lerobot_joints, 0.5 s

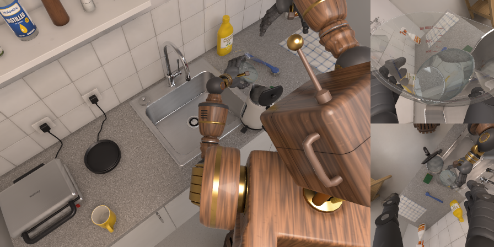R joints 111 -23 2 9 -112 -65, 666 43 1460, 0 0 -100, 0 100 0, 126, tips 0 -75 145, 23 74 147, 0 74 147, -23 74 147. L joints 22 6 96 39 -61 5, 728 156 1163, 77 -49 -42, -61 -34 -72, 105, tips 0 66 145, 23 -58 147, 0 -57 147, -23 -54 147. Torso joints 936. Camera -160 215 2133, 51 15 -85, 15 -99 -8
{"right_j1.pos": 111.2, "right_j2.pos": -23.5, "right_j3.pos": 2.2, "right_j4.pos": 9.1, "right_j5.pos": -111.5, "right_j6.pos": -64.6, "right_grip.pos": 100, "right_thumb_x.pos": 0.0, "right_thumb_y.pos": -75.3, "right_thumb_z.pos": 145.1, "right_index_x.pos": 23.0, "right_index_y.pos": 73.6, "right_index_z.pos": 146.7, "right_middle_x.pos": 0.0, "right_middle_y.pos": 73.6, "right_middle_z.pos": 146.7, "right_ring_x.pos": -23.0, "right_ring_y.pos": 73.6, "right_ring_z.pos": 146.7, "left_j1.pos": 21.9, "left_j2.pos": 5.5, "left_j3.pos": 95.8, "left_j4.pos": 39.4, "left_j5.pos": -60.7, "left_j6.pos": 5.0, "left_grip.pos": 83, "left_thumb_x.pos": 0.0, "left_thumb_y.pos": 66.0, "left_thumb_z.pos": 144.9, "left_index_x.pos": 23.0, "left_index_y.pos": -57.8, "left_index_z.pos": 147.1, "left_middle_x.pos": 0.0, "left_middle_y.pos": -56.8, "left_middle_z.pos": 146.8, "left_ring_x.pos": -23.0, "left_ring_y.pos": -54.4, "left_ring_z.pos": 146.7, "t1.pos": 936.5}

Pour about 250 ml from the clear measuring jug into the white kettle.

{"right_j1.pos": 111.4, "right_j2.pos": -23.4, "right_j3.pos": 1.8, "right_j4.pos": 9.2, "right_j5.pos": -111.2, "right_j6.pos": -64.6, "right_grip.pos": 100, "right_thumb_x.pos": 0.0, "right_thumb_y.pos": -75.3, "right_thumb_z.pos": 145.1, "right_index_x.pos": 23.0, "right_index_y.pos": 73.6, "right_index_z.pos": 146.8, "right_middle_x.pos": 0.0, "right_middle_y.pos": 73.6, "right_middle_z.pos": 146.8, "right_ring_x.pos": -23.0, "right_ring_y.pos": 73.6, "right_ring_z.pos": 146.8, "left_j1.pos": 22.0, "left_j2.pos": 5.3, "left_j3.pos": 95.9, "left_j4.pos": 38.9, "left_j5.pos": -60.8, "left_j6.pos": 4.7, "left_grip.pos": 72, "left_thumb_x.pos": 0.0, "left_thumb_y.pos": 26.0, "left_thumb_z.pos": 145.0, "left_index_x.pos": 23.0, "left_index_y.pos": -40.8, "left_index_z.pos": 148.1, "left_middle_x.pos": 0.0, "left_middle_y.pos": -36.9, "left_middle_z.pos": 146.9, "left_ring_x.pos": -23.0, "left_ring_y.pos": -32.0, "left_ring_z.pos": 146.4, "t1.pos": 936.7}
